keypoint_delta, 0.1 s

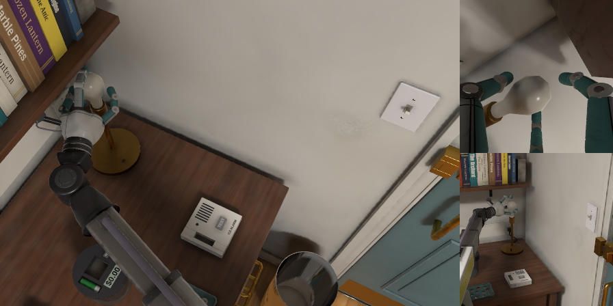R -281 838 637, 1 -3 100, 87 -50 -2, 79, tips 0 -48 146, 40 24 146, -41 24 146. Camera 1161, 4 87 49, 100 -4 0

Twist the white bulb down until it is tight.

R516499501464501487470496511t500500500i501500500m500500500
